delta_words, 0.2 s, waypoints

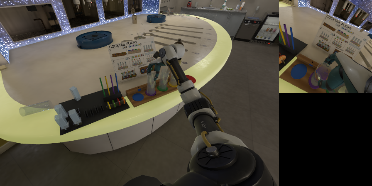R 83 434 648, -19 97 -12, -48 2 88, 53, tips 15 12 125, 24 80 125, 6 80 125, -10 42 56, -22 42 51. Base. Head -35 41. Camera 595, 0 67 74, 100 0 0

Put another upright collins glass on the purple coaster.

R down 1 away 1 close 15t501509499i500495499m500496499r500499500l501499501 B500500500 E501500
